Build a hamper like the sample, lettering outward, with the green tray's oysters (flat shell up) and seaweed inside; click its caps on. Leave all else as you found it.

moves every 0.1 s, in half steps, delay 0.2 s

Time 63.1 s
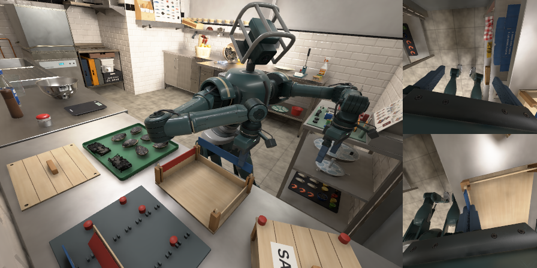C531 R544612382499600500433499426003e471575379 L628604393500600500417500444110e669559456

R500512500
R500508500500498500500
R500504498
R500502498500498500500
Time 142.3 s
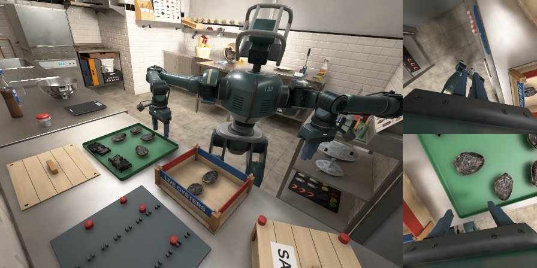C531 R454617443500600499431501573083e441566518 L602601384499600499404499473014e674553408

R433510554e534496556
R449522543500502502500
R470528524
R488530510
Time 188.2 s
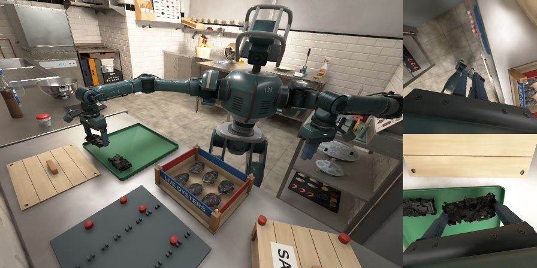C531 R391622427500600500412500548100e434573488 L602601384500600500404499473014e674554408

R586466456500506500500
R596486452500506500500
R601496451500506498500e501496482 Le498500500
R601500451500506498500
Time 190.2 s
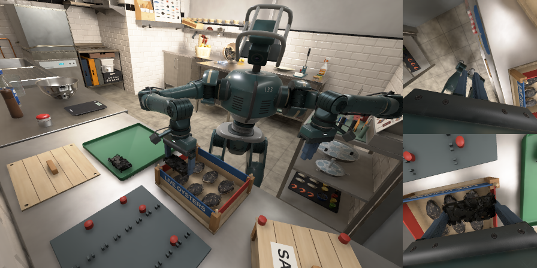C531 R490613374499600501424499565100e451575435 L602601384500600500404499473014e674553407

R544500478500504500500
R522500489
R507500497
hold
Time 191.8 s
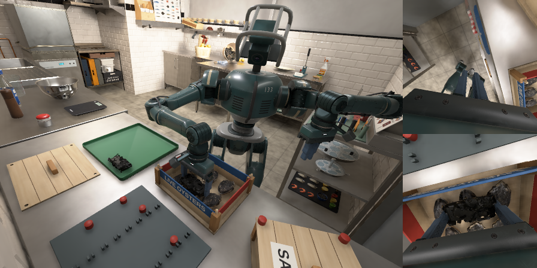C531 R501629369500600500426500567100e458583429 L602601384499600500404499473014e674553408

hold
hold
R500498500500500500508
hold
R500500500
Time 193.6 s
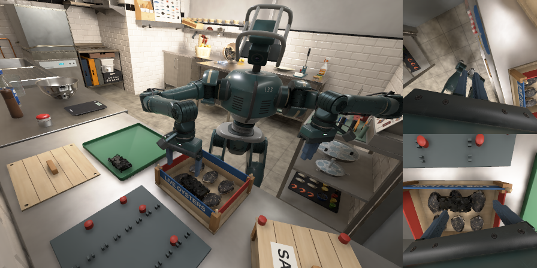C531 R484613376500600500408500539099e447575441 L602601384499600500404499473014e674554407

R398500543500440500500
R396502543500442502497
R397500541502442502500
R399500541502440502497
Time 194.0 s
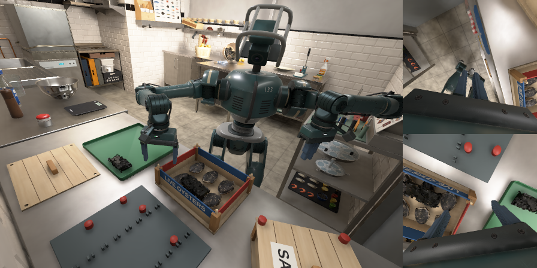C531 R463613385500600500400500497093e439575457 L602601384499600500404499473014e674554408

R399500541500440502500
R397500541500442502497
R397502541500442502500
R401510539500442500497
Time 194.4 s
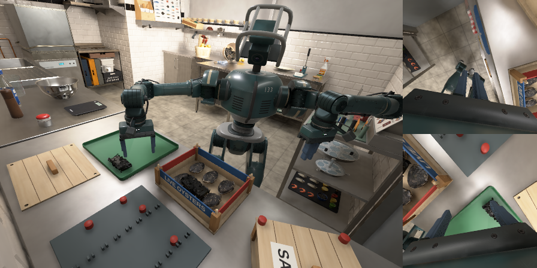C531 R441613395500600500410500456087e435574469 L602601384499600500404499473014e674554407

R420530532500452500500
R442550523502464502497
R468554513502480502500
R487542504500492500497
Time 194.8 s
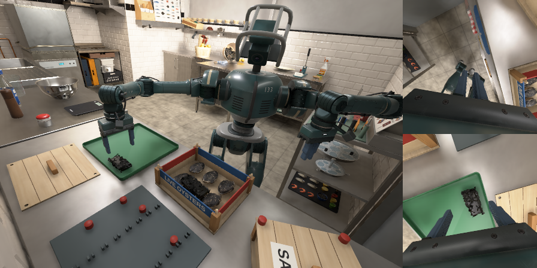C531 R423617403501600500432500427081e434574477 L602601384499600500404499473014e674553408

R498522500
R500508500500500500497
hold
hold
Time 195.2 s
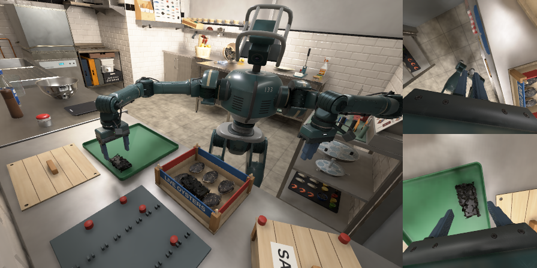C531 R420625404500600500437500422075e434575477 L602601384499600500404499473014e674553408

hold
R499516504500498500497
R499534508500496500496
R498548510500494500500
R499550506500496500497
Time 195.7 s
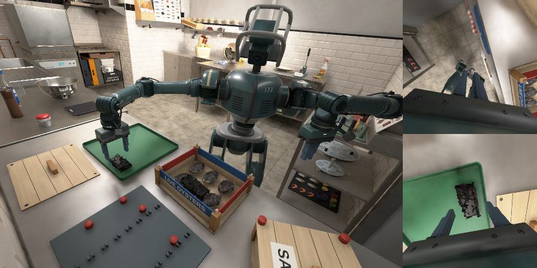C531 R420627404500600500438500422071e434575478 L602601384499600500404499473014e674553407

R500546502
R500536500500500500497
R500522500
R500508500500500500497
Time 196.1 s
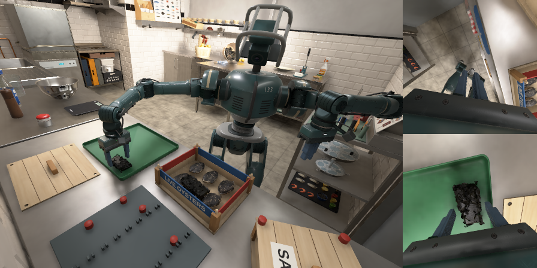C531 R419637406500600500439500421065e434577479 L602601384499600500404499473014e674553407

hold
R500498500500500500497
hold
R500498500498500500497
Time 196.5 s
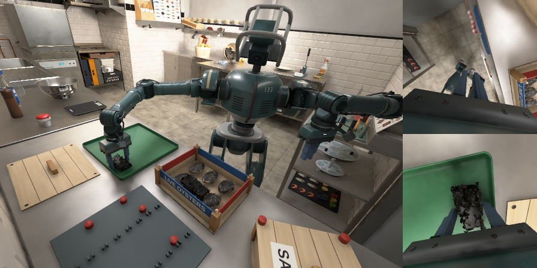C531 R419639406500600500439500420059e434577479 L602601384499600500404499473014e674553407

R500500500
R500500500500500500497
hold
R500500500500500500497
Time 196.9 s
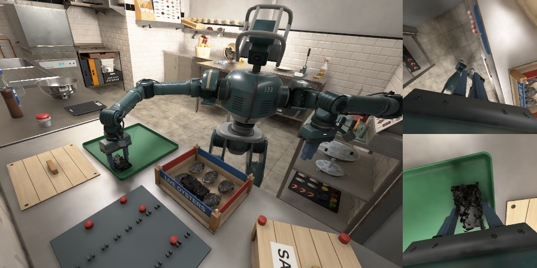C531 R419638406500600500439500420053e434577479 L602601384500600500404499473014e674553407

hold
R500500500500500500497
hold
R500500500500500500497
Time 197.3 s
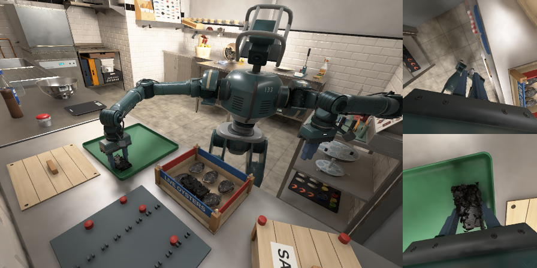C531 R419638406500600500439500420047e434577479 L602601384500600500404499473014e674553407

hold
hold
hold
R500484500
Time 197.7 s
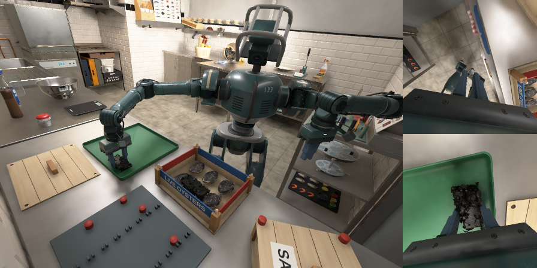C531 R419638406500600500439500420045e434577479 L602601384500600500404499473014e674553407

R502466500
R504442499
R512426498e498482500
R533426495e499482496
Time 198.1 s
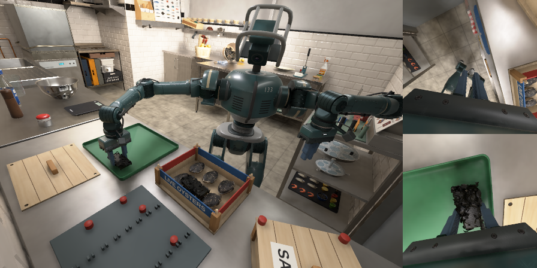C531 R420632406500600500439500420045e434576479 L602601384500600500404499473014e674553407

R556436490500502500500
R581460486
R596478482502502500500
R604492484502502500500
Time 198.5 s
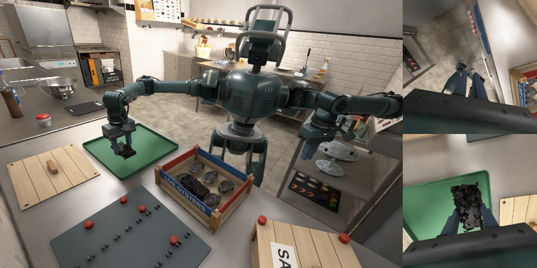C531 R431619403500600499439499421045e434573478 L602601384500600500404499473014e674554407

R604494482500504500500
R604494484
R604494484500502498500
R604494482500502498500e512496447
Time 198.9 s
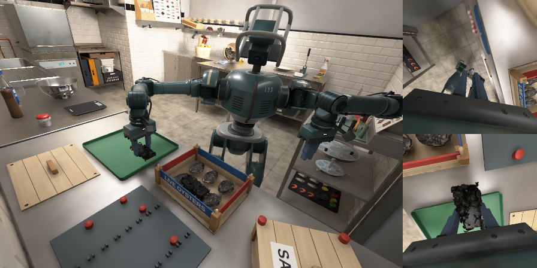C531 R452617399499600500437499422045e435575471 L602601384500600500404499473014e674553407

R602494481e514498446
R602494481500502500500
R604494484500504498500
R604494484
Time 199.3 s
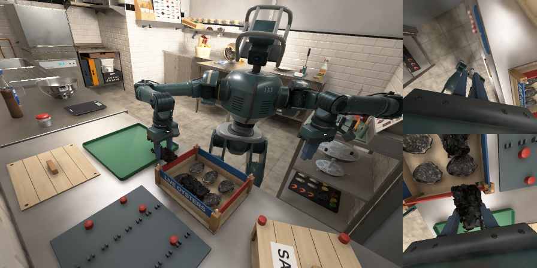C531 R474616395499600500436500423045e438575459 L602601384500600500404499473014e674554408

R602494481500502498500
R602494481500502500500
R602494481500504500500
R597494485
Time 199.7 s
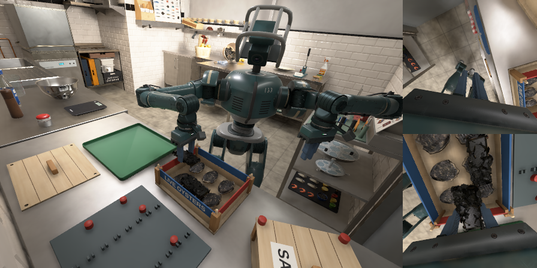C531 R496615390500600500434500425045e446576443 L602601384500600500404499473014e674554407

R587494485500502498500
R565496488
R544498493
R521498497
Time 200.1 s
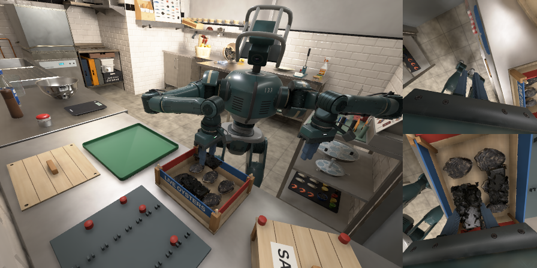C531 R514613387500600500433500426045e456576430 L602601384500600500404499473014e674554407

hold
hold
hold
hold
R500512500
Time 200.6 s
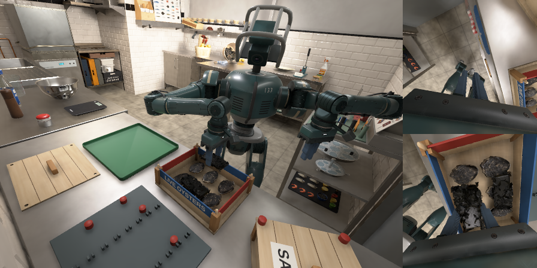C531 R517613386500600500433500426045e457575429 L602601384500600500404499473014e674554408

R500528500
R500546500
R500556498
R502554500
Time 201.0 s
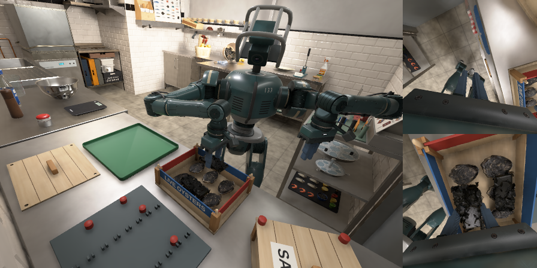C531 R517619386500600500433500426045e457578429 L602601384499600500404499473014e674554408

R500544500
R500532500
R500522500e500504502
R500512500e498496502
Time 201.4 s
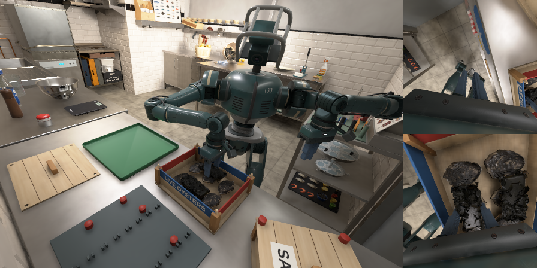C531 R517628386500600500433500426045e457582430 L602601384499600500404499473014e674554408

Re500496500
hold
hold
R500500500500500500508
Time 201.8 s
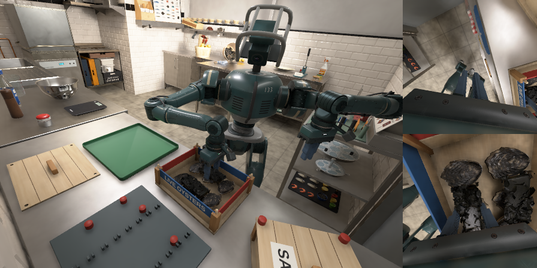C531 R517630386500600500433500426045e457582430 L602601384500600500404499473014e674553407

hold
hold
hold
hold
hold
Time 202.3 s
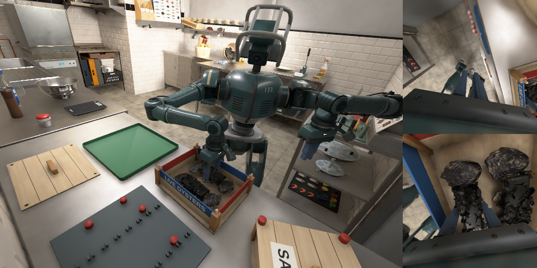C531 R517630386500600500433500426053e457582430 L602601384500600500404499473014e674554407

hold
hold
hold
R500486500
R500468500
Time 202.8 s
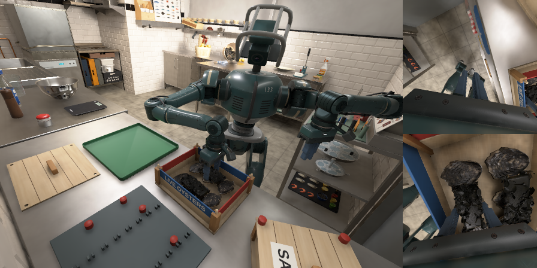C531 R517630386500600500433500426053e457582430 L602601384500600500404499473014e674554407

R500448500
R500432500
R500424500e503460492
R500426500e501446494
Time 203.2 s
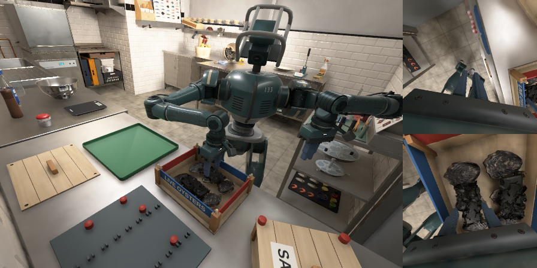C531 R517622386500600500433500426053e457578429 L602601384500600500404499473014e674554407

R500442500e502452498 Le498496500
R500460500
hold
R500494500
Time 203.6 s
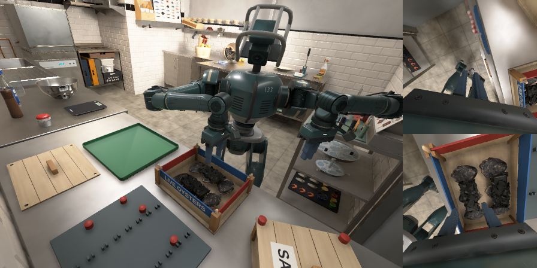C531 R517608386500600500433500426053e457569429 L602601384500600500404499473014e674553408

hold
hold
B500500501
B498498506
B494493516
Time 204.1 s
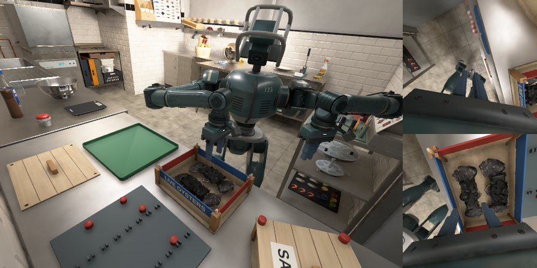C531 R517606386500600500433500426053e457569429 L602601384500600500404499473014e674553408

B490488528
B486483540
B482478550
B479474560
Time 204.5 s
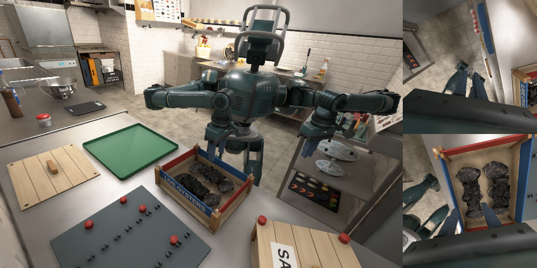C531 R521606387500600500439500421053e458569425 L606601391500600500406499466014e676553420

B477471567
B475469573
B474467577
B474465580
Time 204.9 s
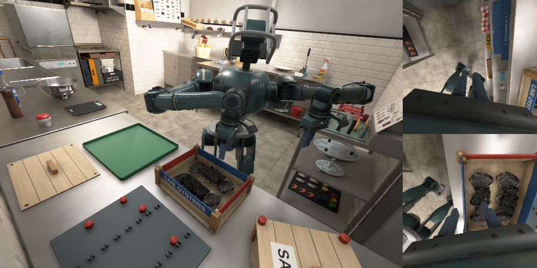C531 R530606391500600500455500411053e462569416 L613601411500600499414499449014e676553453

B473465580
L498500498 B473466579
B475467576
B477469571
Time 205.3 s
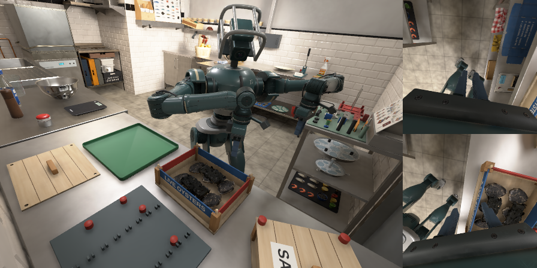C531 R541606397500600500477500403053e468569406 L616601437500600499428499430014e668553492

B478472564
B480476556
B484481547
B488485536
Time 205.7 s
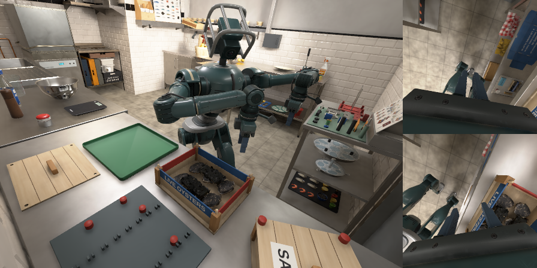C531 R548606405500600500496500400053e475569399 L614601458500600499443499418014e655553522

B492490525
B495495513
hold
hold
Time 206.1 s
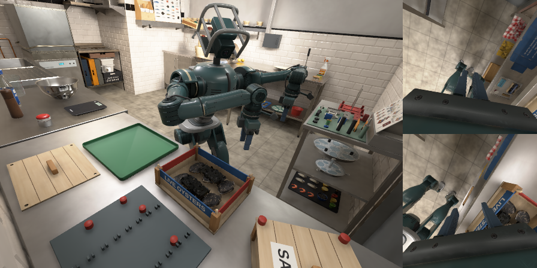C531 R551606408500600500504500400053e479569396 L612601466500600499450499413014e648553533

hold
hold
hold
R482502499500502500500
R462504496500504500500
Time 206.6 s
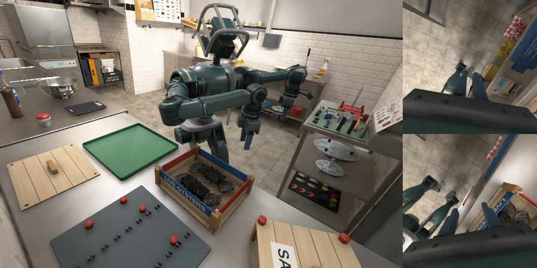C531 R551606408500600500504500400053e479569396 L613601466500600499450499413014e648553533

R432506492500508500500
R412510491500510500497
R397512488500512500500
R393512488500512502500
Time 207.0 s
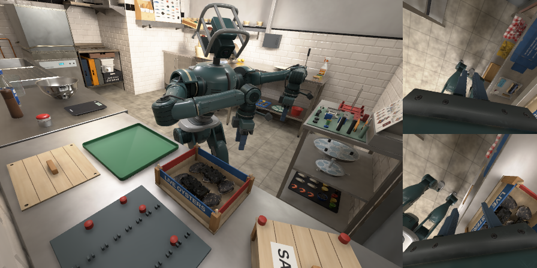C531 R541607407500600500500500400053e465570397 L613601466500600499450499413014e648553533

R391510487500514502500
R392512490502514500500
R390512489502512500500
R393510488500512502500
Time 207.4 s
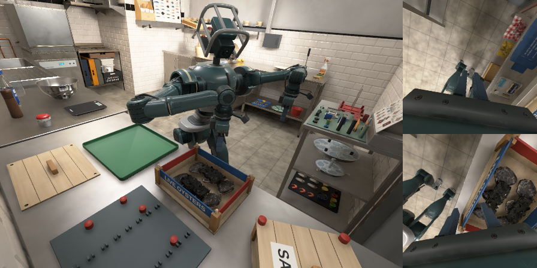C531 R518610405500600500491500400050e441572405 L613601466500600499450499413014e648553533

R393510488500512502500
R393512488500512502497
R391512487500514500496
R391512487500514500500
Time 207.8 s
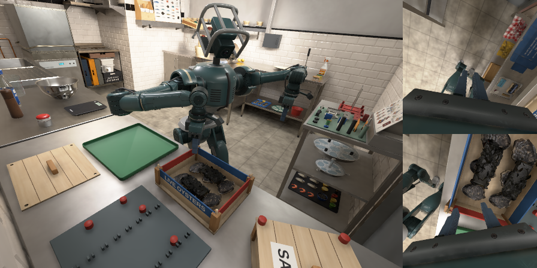C531 R495612403500600500482500402049e420571422 L613601466500600499450499413014e648553533

R391510487500512502500e437490596
R393510488500512502500e450496591
R393510488500514500500
R391512487500514500500
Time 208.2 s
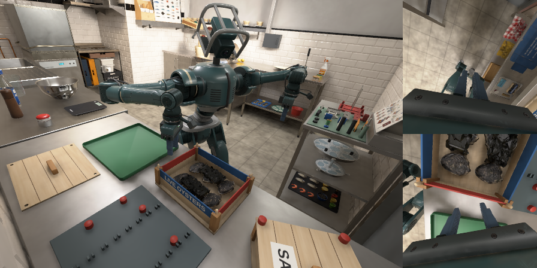C531 R471615401500600500473500404046e407569442 L613601466500600499450499413014e648553533

R391512485500512502500
R391512485500512502500
R391510485500514502500e487500559
R391510487500514500497e493502547
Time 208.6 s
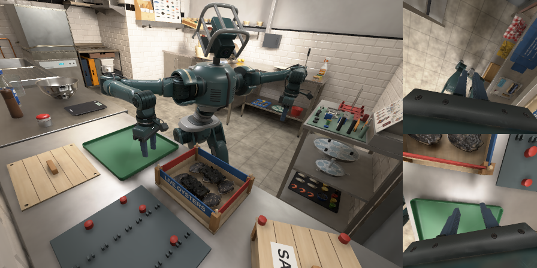C531 R448617398500600500464500407046e402567459 L613601466500600499450499413014e648553533

R393512488500512500500e494504542
R391512487500512502500
R391510485500512502500
R391512487500514502500
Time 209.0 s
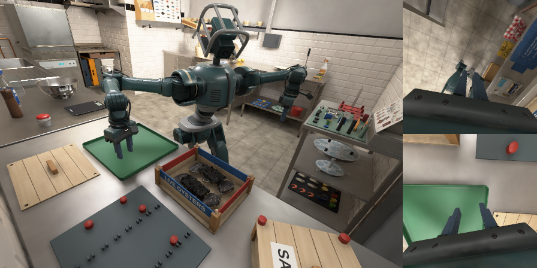C531 R425620397501600500455501411043e400567468 L613601466500600499450499413014e648553533

R393512486500514500500e500502502
R391510487500512500500e500504498
R391510487500512502500e500508486
R391510485500512502497
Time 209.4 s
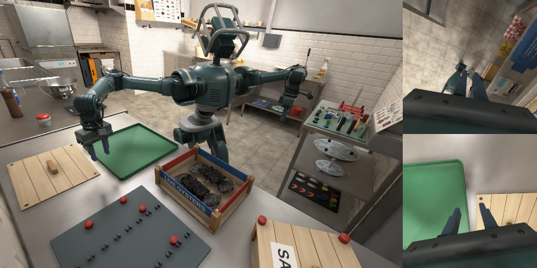C531 R402622394501600501446501416043e400567469 L613601466500600499450499413014e648553533

R391512485500512502500
R391512485500514502500
R397510486498512502500
R405510485498510502500e512510445
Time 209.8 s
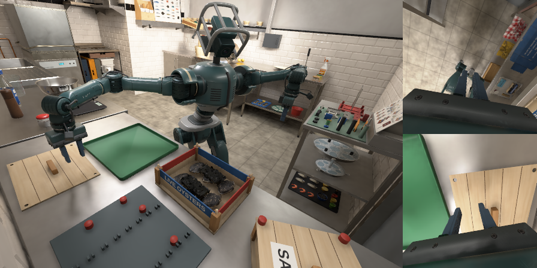C531 R378624393501600501439501421040e401568462 L613601466500600499450499413014e648553533

R427508489500508502500e512514445
R453506491500506502500
R479502495
hold
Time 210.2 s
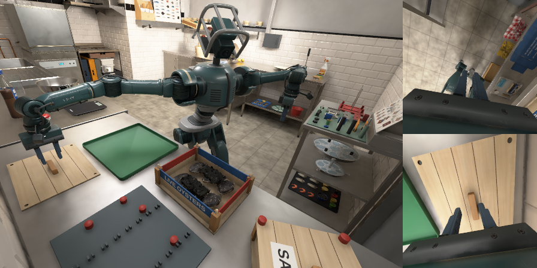C531 R361626391500600500433501425040e403570452 L613601466500600499450499413014e648553533

R500500498500500500500
hold
hold
hold
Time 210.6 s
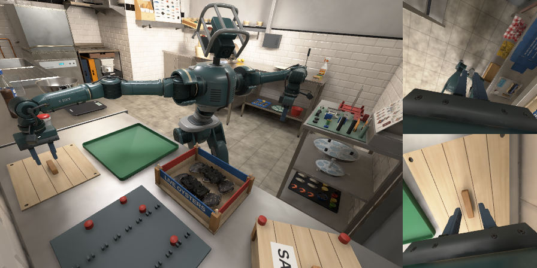C531 R359626391500600500433500426040e404570451 L613601466500600499450499413014e648553533

R501514504500500500492
R503528507500500500490
R503536507
R501538504
